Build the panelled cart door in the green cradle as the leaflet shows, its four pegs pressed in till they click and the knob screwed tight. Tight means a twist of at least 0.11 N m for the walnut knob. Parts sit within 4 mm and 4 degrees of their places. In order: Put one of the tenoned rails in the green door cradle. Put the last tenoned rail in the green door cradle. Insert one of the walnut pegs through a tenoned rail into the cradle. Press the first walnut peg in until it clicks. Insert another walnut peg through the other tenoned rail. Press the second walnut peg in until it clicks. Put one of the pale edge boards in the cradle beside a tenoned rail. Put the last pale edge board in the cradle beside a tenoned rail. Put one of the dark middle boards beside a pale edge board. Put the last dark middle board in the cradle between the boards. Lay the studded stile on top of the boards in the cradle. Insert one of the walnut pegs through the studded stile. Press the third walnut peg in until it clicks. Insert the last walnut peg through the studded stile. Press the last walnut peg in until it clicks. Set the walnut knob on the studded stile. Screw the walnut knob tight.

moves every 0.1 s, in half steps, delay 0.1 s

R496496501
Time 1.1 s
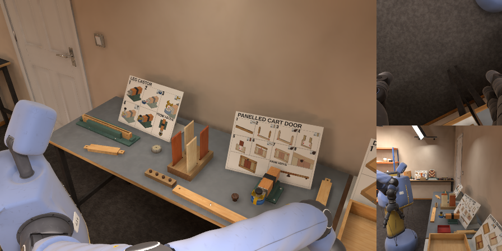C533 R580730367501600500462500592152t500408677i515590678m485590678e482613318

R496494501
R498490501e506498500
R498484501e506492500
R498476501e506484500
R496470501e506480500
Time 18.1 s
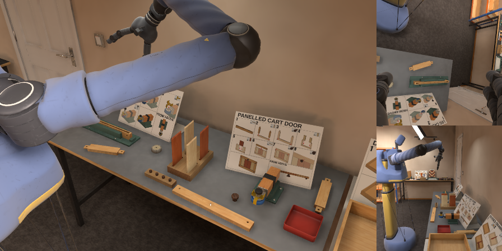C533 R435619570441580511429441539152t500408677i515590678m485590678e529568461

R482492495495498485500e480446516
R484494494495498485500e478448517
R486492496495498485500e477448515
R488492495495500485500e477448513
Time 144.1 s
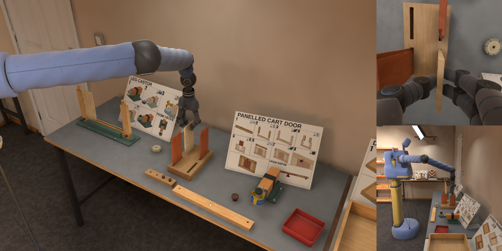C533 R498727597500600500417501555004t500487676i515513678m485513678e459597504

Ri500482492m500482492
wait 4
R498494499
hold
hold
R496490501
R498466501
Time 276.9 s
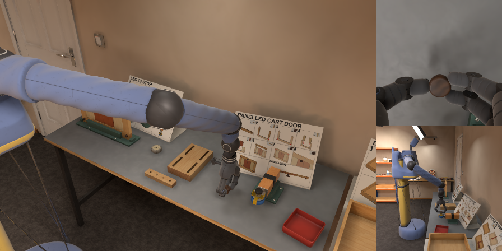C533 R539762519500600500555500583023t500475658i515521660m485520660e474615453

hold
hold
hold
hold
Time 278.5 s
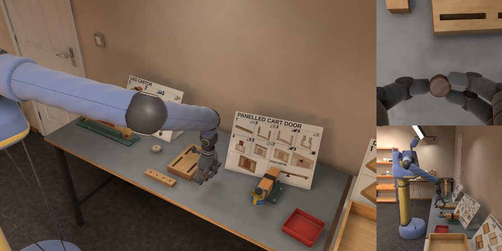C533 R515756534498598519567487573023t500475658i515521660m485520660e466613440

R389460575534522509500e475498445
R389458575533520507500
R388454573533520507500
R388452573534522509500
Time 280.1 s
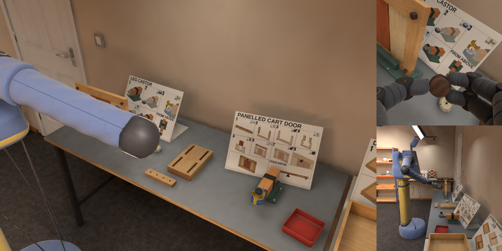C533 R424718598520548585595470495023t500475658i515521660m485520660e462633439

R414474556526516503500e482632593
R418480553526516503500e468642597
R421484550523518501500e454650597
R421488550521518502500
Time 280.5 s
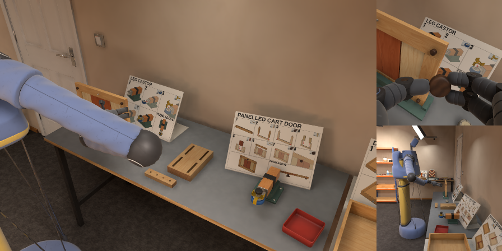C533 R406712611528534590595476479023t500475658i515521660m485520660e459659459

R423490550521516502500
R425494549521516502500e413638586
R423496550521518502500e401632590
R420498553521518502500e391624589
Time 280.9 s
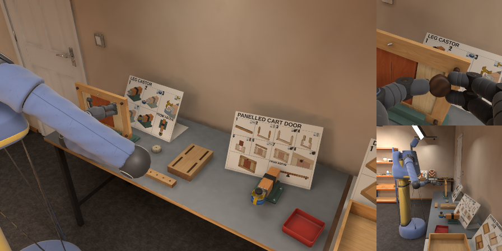C533 R391710621536522591593483467023t500475658i515521660m485520660e445688478

R418498553522518504500e377620572
R416500554522518504500e358620550
R414500556522518504500e340616537
R411498558524518503500e327606530
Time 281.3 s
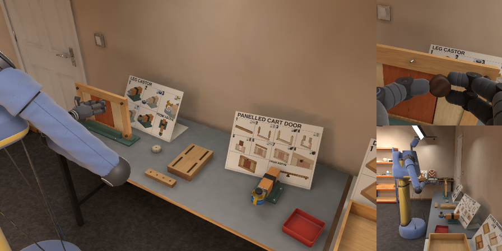C533 R375710633546510588589492455023t500475658i515521660m485520660e419714494

R423500550520514503500e343584519
R456500528511508501500e410544506
hold
Rt500506499i500493497
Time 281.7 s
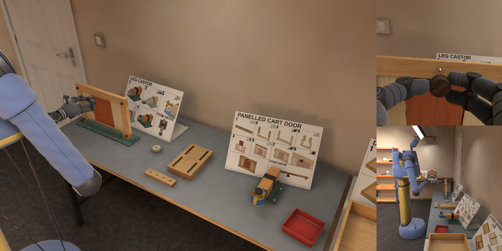C533 R361710642554501584584500446023t500475658i515521660m485520660e390731498

hold
hold
hold
R492498500
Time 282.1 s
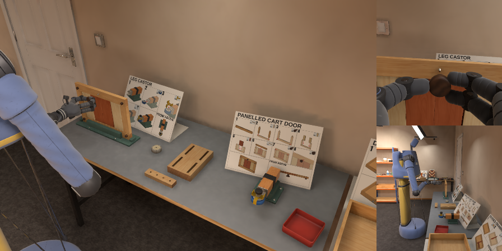C533 R362710642554500584584500446023t500475659i515521660m485520660e390731498

R492500500
hold
hold
hold
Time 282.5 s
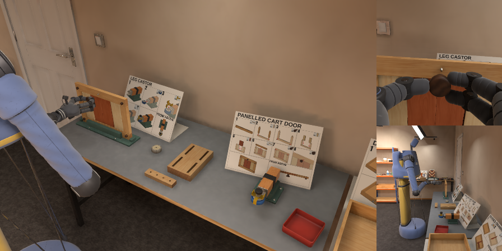C533 R361711642554500584584500446023t500475659i515521660m485520660e389731498

R505496511e491504492
R513494521e478508483
R516494525e473510479
R515494523e473510479
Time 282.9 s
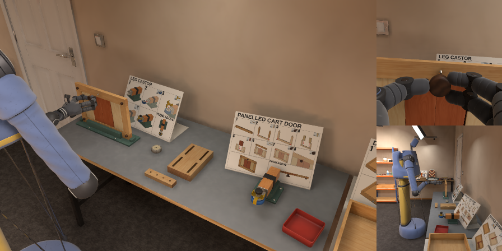C533 R363710645555500584584500445023t500475659i515521660m485520660e387732497

R513496517e478508483
R508496512e484506488
R505496511e485504490
R503498510e485504490
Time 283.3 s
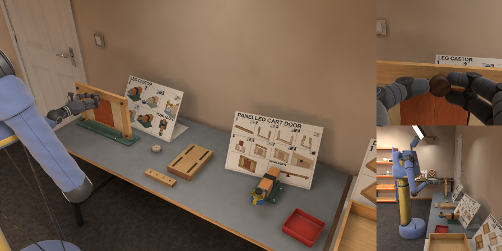C533 R366710649555500584584500445023t500475659i515521660m485520660e380735493

R502500508
R502498508
R505498509t500506497
R505498509
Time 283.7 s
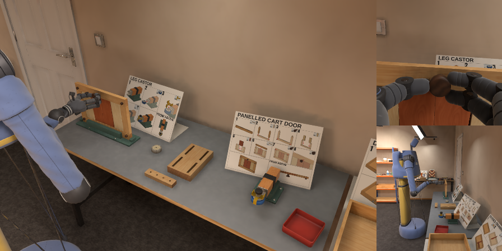C533 R368710651554500584584500446023t500475659i515521660m485520660e379735493

R503498510
R502498508
R499498504
hold
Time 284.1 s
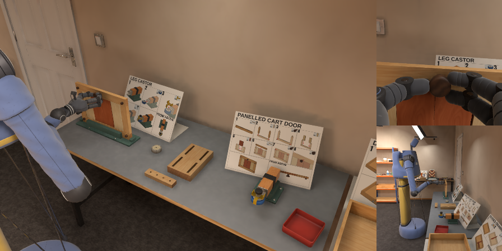C533 R369710653554500584584500446023t500475659i515521660m485520660e380735494

hold
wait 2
R498496501
R499496498
hold
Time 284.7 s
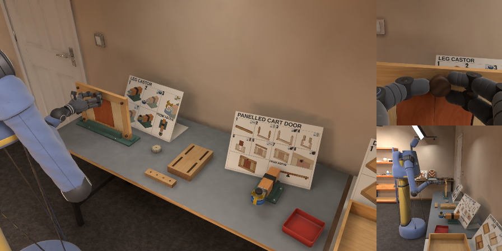C533 R369710653554500584584500446023t500475659i515521660m485520660e380734494

hold
R498498501
hold
R498498501511502517500
R498498499533502549500e488504493
R496498499546500570500
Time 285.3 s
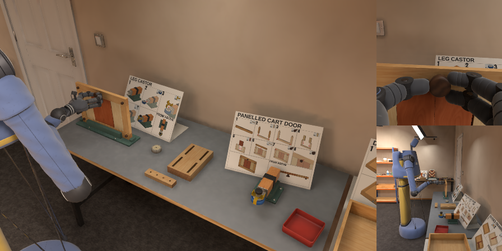C533 R369710653555500584584506445023t500475659i515521660m485520660e379735494

R498498499550500579500e483506484
R498498499552500578500
R498498501552500578500e479506485
R498498501551500581500
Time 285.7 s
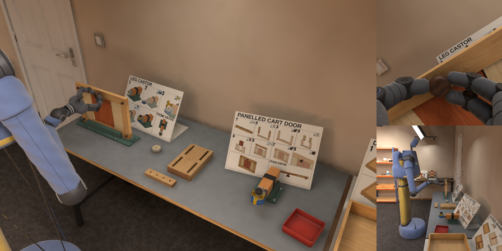C533 R369710653555500584563566459023t500475659i515521660m485520660e375736491

R498498499550500579500e477506486
R498498499541500561500
R498500499519500530500
R498500499504500507500
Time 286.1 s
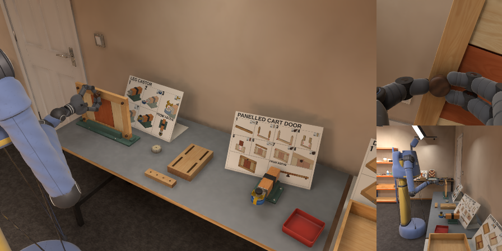C533 R369709653555500584517598489023t500475659i515521660m485520660e369738488

R498498501
hold
R498498501500500500500t500503498i500497498m500498499
R498498501503500503500t500501500i500499500m500499500
Rt500499500i500502500m500502500
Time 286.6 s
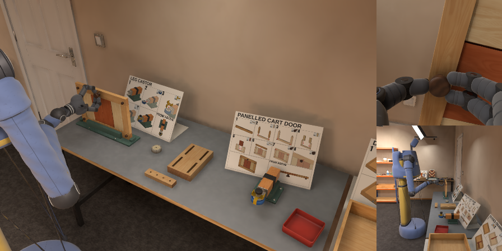C533 R369710653555500584514599491023t500474659i515521660m485520660e369738488

R498498499499500498500t500497500i500503500m500503500
R498498499495500491500t500496500i500504500m500504500
R498498499492500486500t500496500i500504500m500504500
R496498501478500469500t500498500i500504500m500505500e519496507
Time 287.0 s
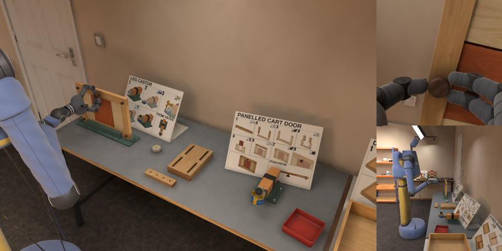C533 R369710653555499584516598490031t500471659i515524660m485523660e369738488

R496498501462500442500t500501500
R498498501451500425500e531492514
R496498499447500418500
R498496499447500418500e532490516
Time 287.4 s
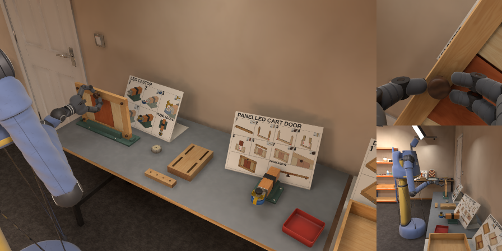C533 R369710653555500584549581468034t500470659i515527660m485527660e373737490

R496498499447500418500
R498498501447500418500e530490516
R496500501447500418500
R498498501447500418500e527492515
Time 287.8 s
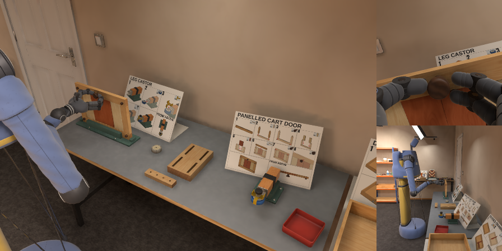C533 R369710653555500584582521447034t500471659i515527660m485528660e378735493

R496498499447500418500
R498496499447500418500e527490515
R496498501447500418500
R498498501447500418500e525490515
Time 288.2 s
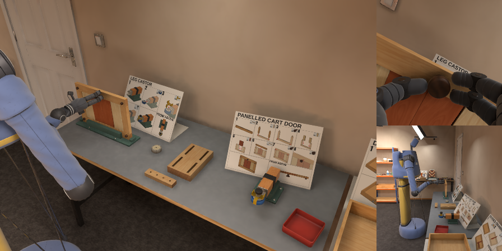C533 R369710652555500584573451452034t500471659i515527660m485528660e383733496

R496498499447500418500
R498496501447500418500e525490514
R496498501447500418500
R496498501446500416500e523490514
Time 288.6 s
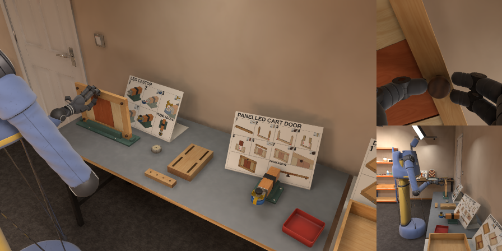C533 R369710653555500584519403487034t500471659i515527660m485528660e389731500

R496498501447500418500
R498498501450500421500e499500496
R496498499450500423500e486506487
R495498497450500423500
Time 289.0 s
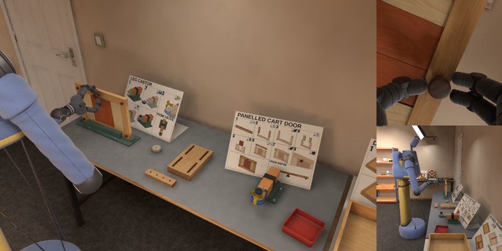C533 R369710653554500584467408521034t500471659i515527660m485528660e390730501

R498496499449500419500e513494509
R498498501449500419500
R498498501450500421500
R498498501451500425500e486506489
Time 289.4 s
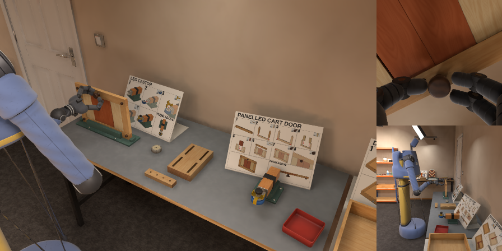C533 R369710653554500584425455548034t500471659i515527660m485528660e391730501

R496498501450500423500
R495498497449500419500
R498496499449500419500e519490513
R498498501450500423500e509494508
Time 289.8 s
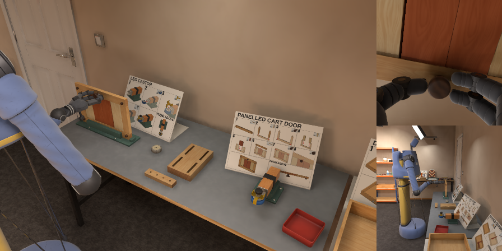C533 R369710653554500584418522553034t500471659i515527660m485528660e390731501

R498498501450500423500e486506489
R496498499450500421500
R493498498453500426500
R498496501472500454500
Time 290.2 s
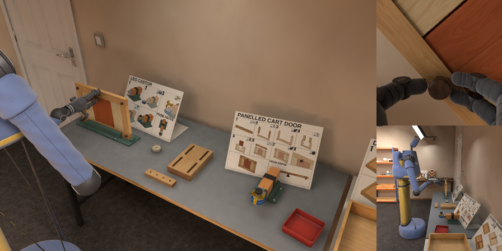C533 R369710653554500584449579533034t500471659i515527660m485528660e389731500

hold
hold
hold
R496498499502500501500t500506500i500495500m500495500e494502493
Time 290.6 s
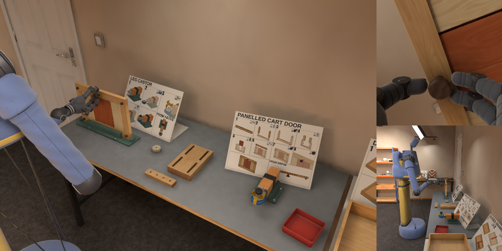C533 R369710653554500584466591522034t500471659i515527660m485528660e390731501

R496498499503500503500e483506486
R496498499504500507500t500506500i500495500m500495500e478510483
R496498501507500508500t500499499i500495500m500495500e478510481
R496500501510500514500i500499500m500499500e467514472
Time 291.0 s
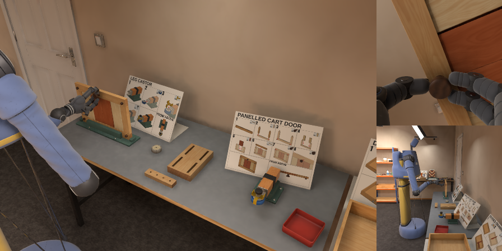C533 R369709653555500584463590524026t500475660i515523660m485523660e385733498

R498498501515500523500t500502498i500499499m500499499e457516467
R498498499530500545500t500506497i500498498m500498498
R498498499545500568500t500507497i500497498m500496498
R498498499553500580500
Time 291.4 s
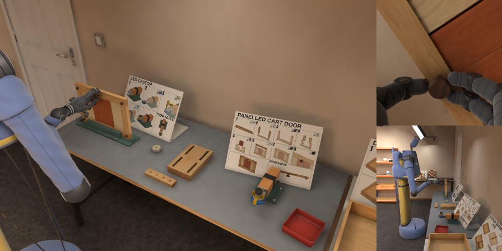C533 R369710653555500584447577535025t500474658i515522660m485522660e378735493

R496498499553500580500t500506498i500495499m500495499e481506485
R498498501553500580500
R498498501553500580500
R496498499553500582500e476506482
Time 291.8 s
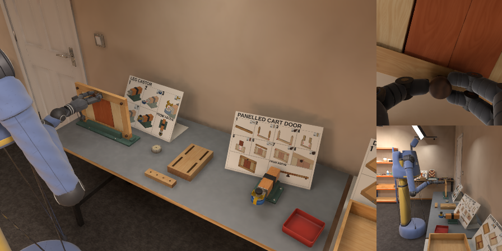C533 R369710653555500584418517554024t500475658i515521660m485521660e372737490

R496498499553498580500
R498498499553500580500
R498498501553500580500e473508487
R496498499553500580500
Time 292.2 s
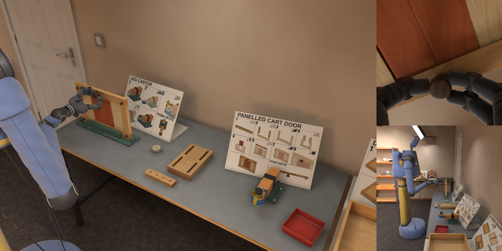C533 R369710653555500584429447546024t500475658i515521660m485521660e366738487

R498498499553500580500e475504486
R498498499553500582500
R498498501553498580500
R498496499553498580500e471504486
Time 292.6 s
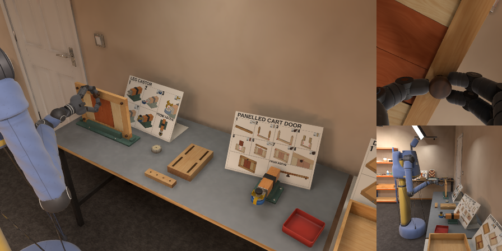C533 R369710653555500584476404516024t500475658i515521660m485521660e359740484

R498496499553500582500
R498498501554500584500e466504489
R496498499554500584500
R498496499554500584500e465502487
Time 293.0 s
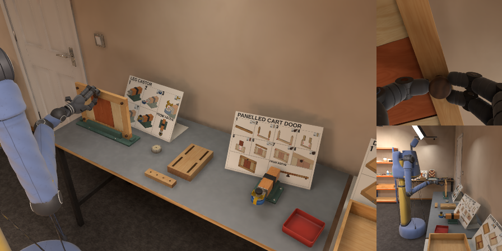C533 R369710653555500584536410476024t500475658i515521660m485521660e351741481

R498498499556500584500
R498498499556500584500e463502488
R496498499556500586500
R498498501556500586500e460500491
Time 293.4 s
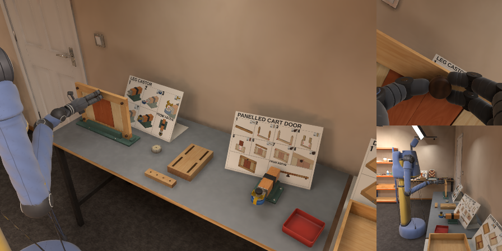C533 R369710653555500584578463449024t500475659i515521660m485521660e342741479

R498498501554500584500
R498498499556498586500e460500491
R498498499556500586500
R498498499556500584500e456498492
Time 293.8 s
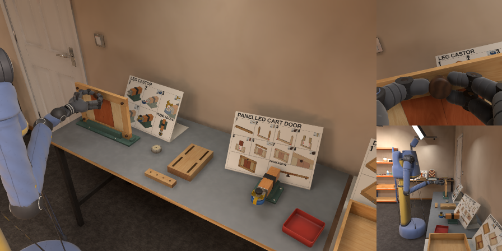C533 R369710653555500584578537449024t500475659i515521660m485521660e332741477

R498496499556500584500
R498498499556498586500e457494494
R498498501553498580500
R498498499534500552500
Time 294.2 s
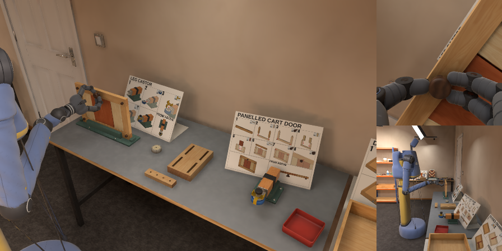C533 R369710653555500584535591477024t500475659i515521660m485521660e322740476

R498498499513500521500
hold
hold
R498498501502500501500t500504499i500496498m500497498
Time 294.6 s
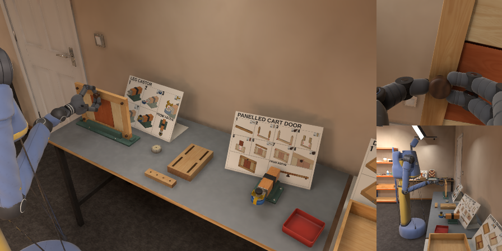C533 R369710653555500584512599492024t500475659i515521660m485521660e317740476

R498498501503500503500t500502499i500498499m500499499
R498498499500500500500t500499500i500501500m500501500
R498498499496500495500t500498500i500502500m500502500
R498498499493500490500t500497500i500503500m500503500e515502500
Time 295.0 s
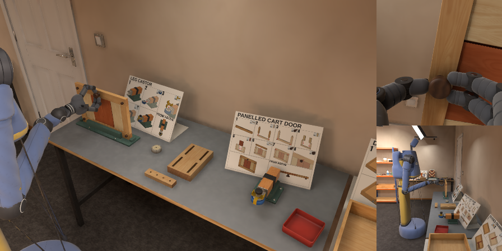C533 R369710653555500584511599493026t500474659i515522660m485522660e317740476

R498498501488500481500t500496500i500504500m500504500
R496498501472500454500
R496498501454500430500t500499500i500503500m500503500e544504502
R498498499447500418500i500502500
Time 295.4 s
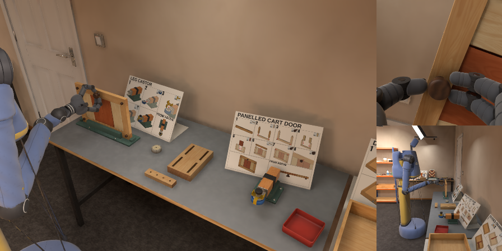C533 R369710653555500584529594482033t500470659i515525660m485526660e321740476

R498498499446500416500t500501500
R496496501445500414500e552504506
R496498501446500416500
R496498501446500416500e550500508
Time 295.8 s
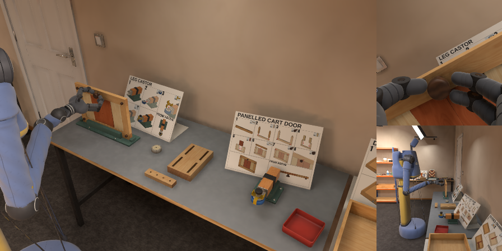C533 R369710653555500584578538450034t500470659i515527660m485527660e334741477

R498498501446500416500
R498498501446500416500e547500509
R496498499444500416500
R498498499444502416500e543498512
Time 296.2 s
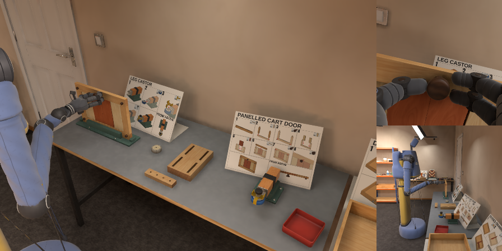C533 R369710653554500584579465449034t500470659i515527660m485527660e344741479

R496496501446500416500
R496498501446500416500
R498500501445500414500e541496511
R496498499446500416500
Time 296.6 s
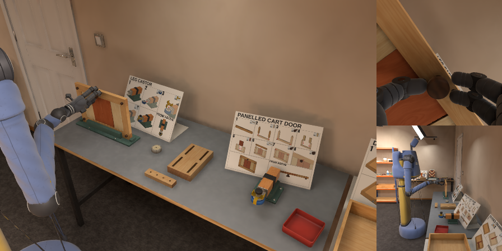C533 R369710653555500584544415471034t500470659i515527660m485527660e350741481

R498498501446500416500e542496515
R496498499444500416500
R498498501444500416500e538494516
R496498501446500416500
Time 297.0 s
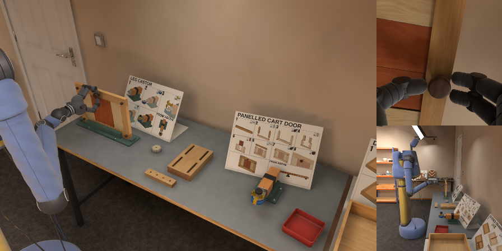C533 R369710653554500584484402510034t500470659i515527660m485527660e359740483

R498498501445500414500e536492516
R498498499445502414500
R496496499446500416500e534492517
R496498501446500416500
